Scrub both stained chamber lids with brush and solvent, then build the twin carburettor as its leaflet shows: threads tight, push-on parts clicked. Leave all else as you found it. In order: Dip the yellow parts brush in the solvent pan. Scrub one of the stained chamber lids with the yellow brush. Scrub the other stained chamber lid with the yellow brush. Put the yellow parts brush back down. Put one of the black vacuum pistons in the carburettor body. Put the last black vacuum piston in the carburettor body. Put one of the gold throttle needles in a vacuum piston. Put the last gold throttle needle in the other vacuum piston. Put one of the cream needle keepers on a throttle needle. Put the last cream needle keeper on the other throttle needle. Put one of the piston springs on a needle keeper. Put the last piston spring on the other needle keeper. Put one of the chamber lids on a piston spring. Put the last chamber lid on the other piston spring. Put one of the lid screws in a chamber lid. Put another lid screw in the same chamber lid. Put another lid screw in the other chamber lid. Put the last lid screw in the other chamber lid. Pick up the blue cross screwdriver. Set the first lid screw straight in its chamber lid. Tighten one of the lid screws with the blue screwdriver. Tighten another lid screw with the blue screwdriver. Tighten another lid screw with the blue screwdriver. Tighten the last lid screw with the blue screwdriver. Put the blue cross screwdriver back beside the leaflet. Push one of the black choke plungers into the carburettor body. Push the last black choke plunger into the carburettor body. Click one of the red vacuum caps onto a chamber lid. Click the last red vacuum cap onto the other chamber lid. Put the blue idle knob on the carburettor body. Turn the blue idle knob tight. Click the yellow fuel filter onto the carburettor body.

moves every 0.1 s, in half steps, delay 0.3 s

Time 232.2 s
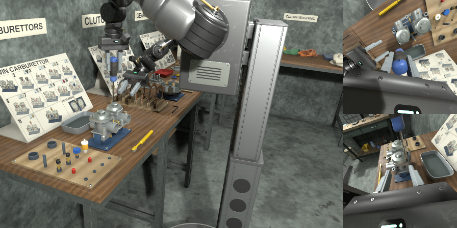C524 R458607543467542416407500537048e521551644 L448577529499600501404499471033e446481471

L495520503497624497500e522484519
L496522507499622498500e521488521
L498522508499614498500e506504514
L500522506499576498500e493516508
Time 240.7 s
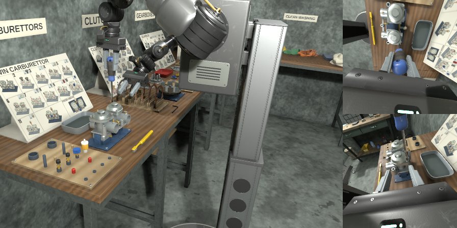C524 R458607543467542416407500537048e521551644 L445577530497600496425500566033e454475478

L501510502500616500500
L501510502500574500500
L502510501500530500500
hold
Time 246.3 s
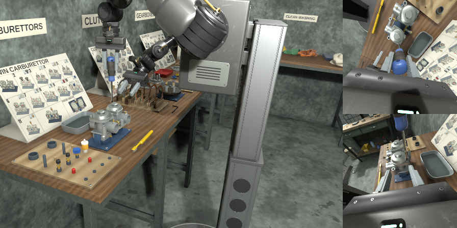C524 R458607543467542416407500537048e521551644 L445577530499600496404500529033e453476477

L499508504501624498500e497502497
L501508504501622498500
L501510502502616499500
L501508502500574500500
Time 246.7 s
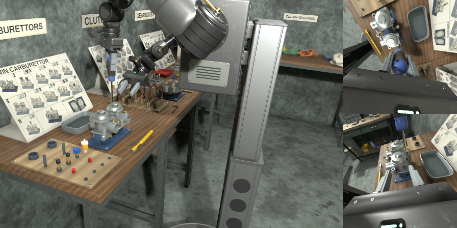C524 R458607543467542416407500537048e521551644 L445577531496600498462500592033e454475477

hold
hold
hold
L501500498501488498500
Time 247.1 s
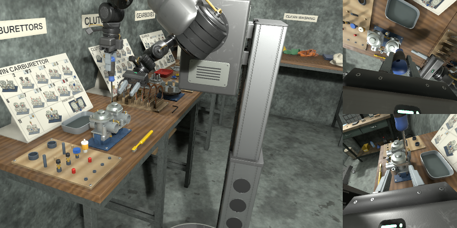C524 R458607543467542416407500537048e521551644 L445577531495600501526500597033e456472477

L501494498501468498500
L501492498501434498500
L501494496500402500500
L501498496500386500500
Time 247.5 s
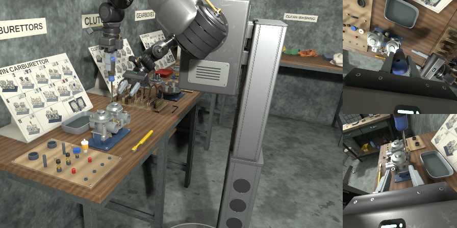C524 R458607543467542416407500537048e521551644 L445577531495600501520500598033e455472477

L501498496500384500500
L501500496500382500500
L502500494500382500500
L503500497500384500500
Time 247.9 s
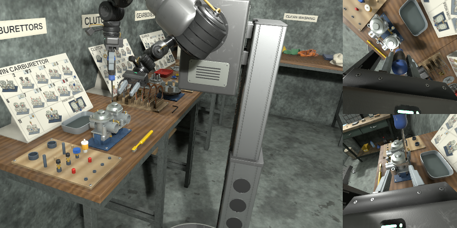C524 R458607543467542416407500537048e521551644 L445576531497600498452500588033e452477476

L505500497500382500500
L504500499500382500500e485524496
L504500499498384499500
L504500501498384499500
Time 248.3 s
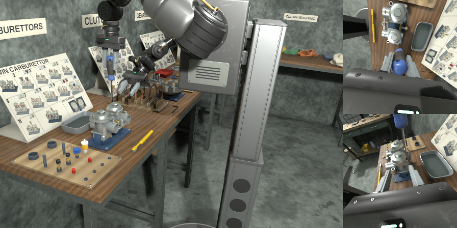C524 R457607543467542416407500537048e521551644 L445576530499600496402500521033e447483475

L504500501500384500500e490512493
L504500501500382500500
L504498501500382500500e492504491
L503500503500384500500e494504492
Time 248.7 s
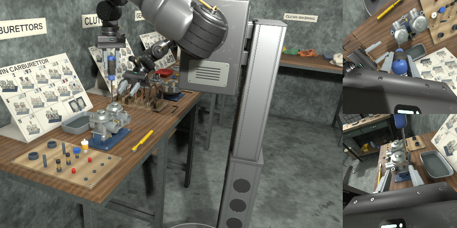C524 R458607543467542416407500537048e521551644 L446576530503600497420500440033e444487473

L501500502500384500500e494504492
L501500502500384500500e494506492
L499498504500384500500
L499500504500382500500e497502495
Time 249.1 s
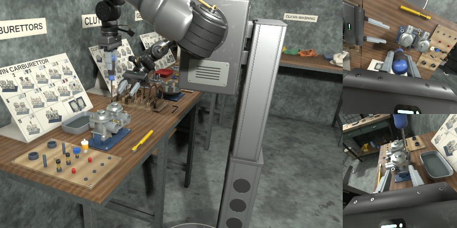C524 R458607543467542416407500537048e521551644 L447576531504600500494500400033e442489471

L499500504501382498500
L498498501500384500500e502494501
L498500501498392499500e502496501
L498504499500428500500
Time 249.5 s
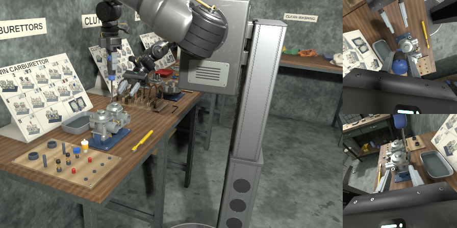C524 R457607543467542416407500537048e521551644 L446576532503600503571500430033e441490470

L500508500
L500508500500496500500
L501510498
hold
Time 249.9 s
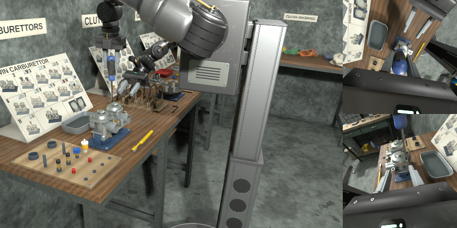C524 R458607543467542416407500537048e521551644 L446577532500600505599500485033e441490470

hold
hold
hold
L501510498498548499500
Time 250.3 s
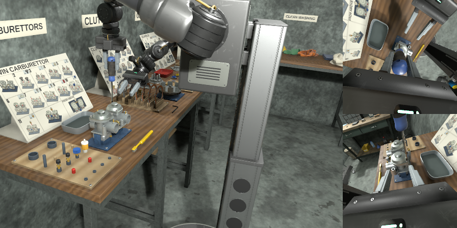C524 R458607543467542416407500537048e521551644 L446577532500600505599501486033e441491470

L503510497498598499500e508486507
L503510497498620499500e514478508
L503512497498622499500e516478511
L501512496498622499500e517478513
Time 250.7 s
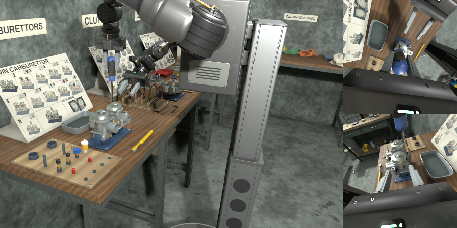C524 R458607543467542416407500537048e521551644 L446577532501600505593500464033e442489470

L500512494500624500500e519476514
L500512494500624500500e522476517
L499512496499624502500e525476520
L497512495499620502500e525478520
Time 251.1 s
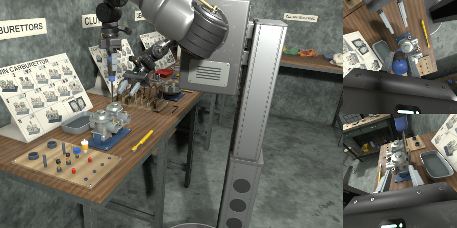C524 R458607543467542416407500537048e521551644 L447577531504600502533500405033e446483472

L497512497500622500500e527478521
L495512496500622500500e518488518
L494512498499624502500e511498514
L494512498500624500500e504504509
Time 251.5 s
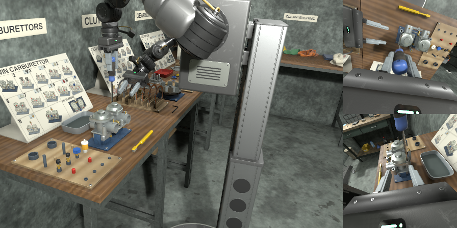C524 R458607543467542416407500537048e521551644 L447577530504600498448501415033e451477476

L494512500500622500500e499506504
L494512500500624500500e497506503
L495512503500622500500e498504501
L495512503500624500500e494506498
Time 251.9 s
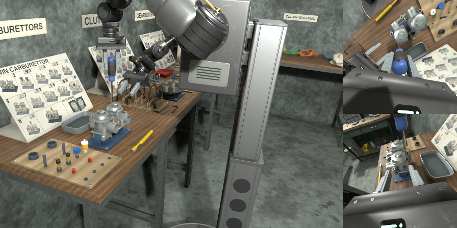C524 R458607543467542416407500537048e521551644 L446577530501600495401500486033e453476477

L497512503500624500500e497504497
L497512503501624498500e495504494
L497512503501622498500
L499512504501622498500
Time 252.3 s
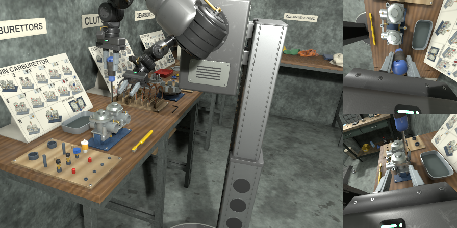C524 R458607543467542416407500537048e521551644 L445577530497600496426500567033e453476478

L501512504500614500500
L501512504500576500500
hold
L500512500501506498500
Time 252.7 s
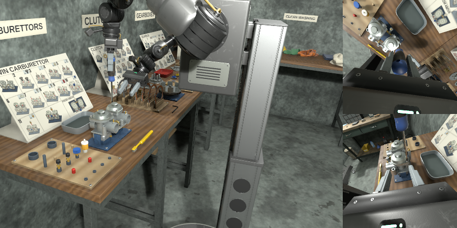C524 R458607543467542416407500537048e521551644 L445577531495600500503500600033e455473477

hold
L500510500501500498500
L500502500500488500500
L500494500500470500500
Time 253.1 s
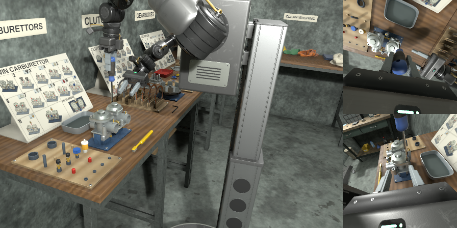C524 R458607543467542416407500537048e521551644 L445577531495600501526500597033e456472477

L501492498501438498500
L499494496501410498500
L502498494500396500500
L502500494500392500500
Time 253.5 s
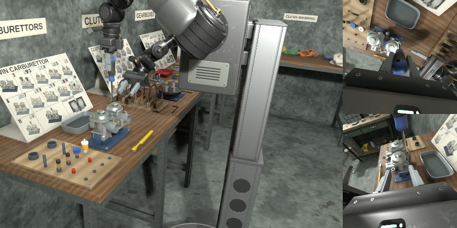C524 R457607543467542416407500537048e521551644 L445577532495600501510500599033e455473477

L501500496500394500500
L502500499500392500500
L505500497500392500500
L503500497500394500500
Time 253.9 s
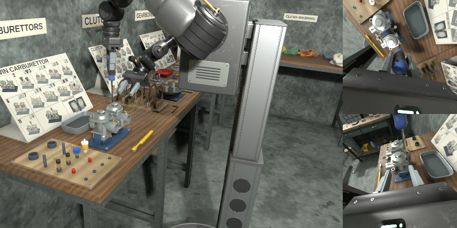C524 R458607543467542416407500537048e521551644 L445576530497600498440500580033e451478476

L502500499500392500500
L504500499498392499500
L504500499498392499500e487520496
L504500501500392500500
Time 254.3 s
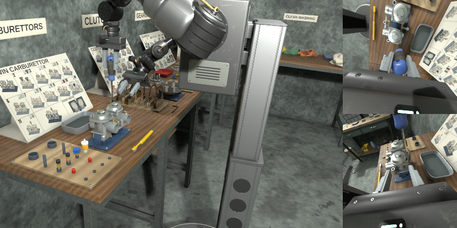C524 R458607543467542416407500537048e521551644 L445576530500600496401500514033e447483474

L504500501500392500500e490512493
L504500501500392500500e492508491
L504498501500394500500e492508491
L503500503500400500500e496502493
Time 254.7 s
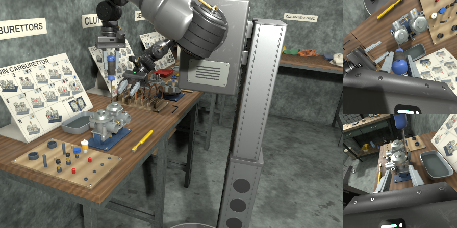C524 R457607543467542416407500537048e521551644 L446576530503600497420500440033e444487473

L501504502500434500500
L500506500
L500508500500496500500
L500510500
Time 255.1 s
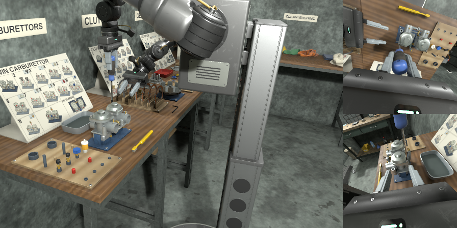C524 R457607543467542416407500537048e521551644 L447576531504600499481500402033e443488472

hold
hold
L498508499
hold
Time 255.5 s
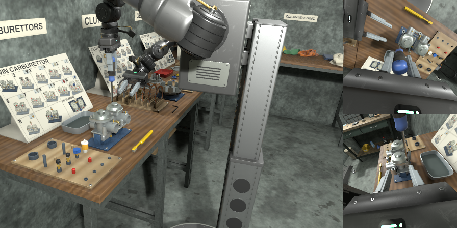C524 R458607543467542416407500537048e521551644 L447577531505600500486500401033e443489472

L498508499500508500500
L499510498500548500500
L499510498499594502500
L497512497499616502500
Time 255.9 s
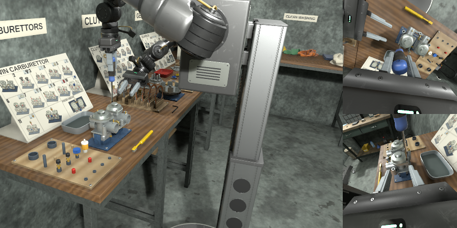C524 R458607543467542416407500537048e521551644 L447577531505600500485500401033e443489472

L497512497500622500500e523472515
L494512498500620500500e525470516
L494512498500624500500
L494512500500622500500
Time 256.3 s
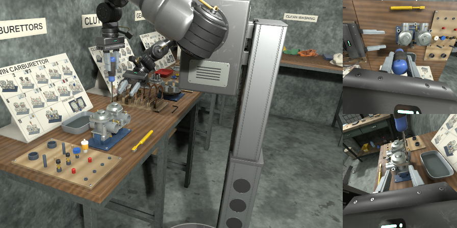C524 R458607543467542416407500537048e521551644 L447577530503600497429500430033e447484474

L496512501500622500500
L495512503500622500500e514488508
L497512503500620500500e507494504
L497512503500620500500e498502499
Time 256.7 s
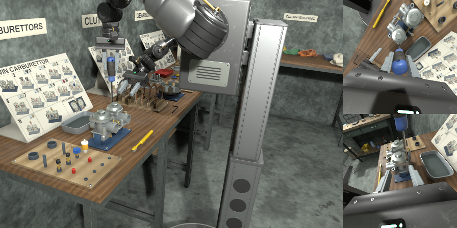C524 R458607543467542416407500537048e521551644 L446577530500600496401500511033e452477477

L497512503500614500500e499500498
L498512501501574498500
L498512501501530498500
L500512500
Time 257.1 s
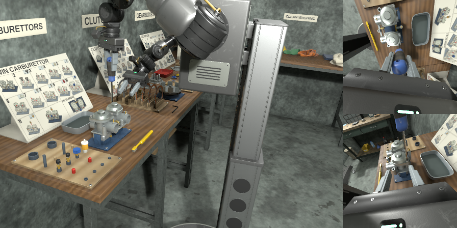C524 R458607543467542416407500537048e521551644 L445577531496600497443500582033e453476477

hold
L500510500500498500500
L500502500500488500500
L500494500500470500500
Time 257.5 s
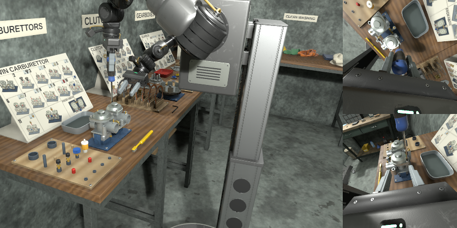C524 R458607543467542416407500537048e521551644 L445577531496600498463500593033e453475477

L501492498500438500500
L503492497502410501500
L506496495502396501500
L503498497500394500500
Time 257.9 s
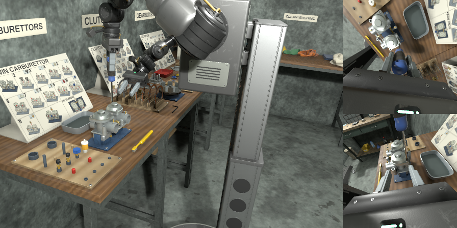C524 R457607543467542416407500537048e521551644 L445577531496600497449500586033e453476477

L503502497498394499500
L504502499500392500500
L504500501500392500500
L504498499500392500500e483522493
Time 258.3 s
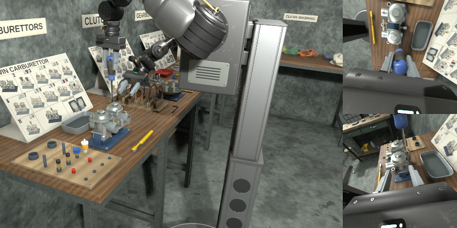C524 R458607543467542416407500537048e521551644 L445576530499600496404500528033e449481475

L504500499500392500500
L504500501500392500500
L503500503500392500500e492510491
L503500503500392500500
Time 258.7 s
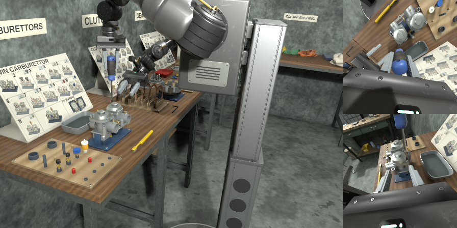C524 R457607543467542416407500537048e521551644 L446576530502600496413500451033e445486474

L503500503500394500500e496502493
L503500503500394500500e496500493
L499498504500394500500e494502492
L499500504500400500500e496500493
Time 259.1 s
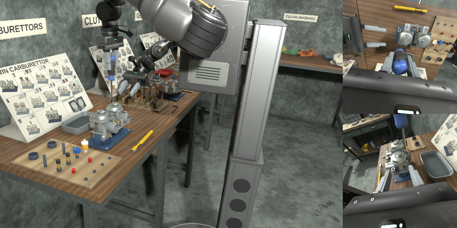C524 R458607543467542416407500537048e521551644 L447576531504600499473500404033e443489472

L499504502500434500500
L500506500
L500508500
L501510498500500500500
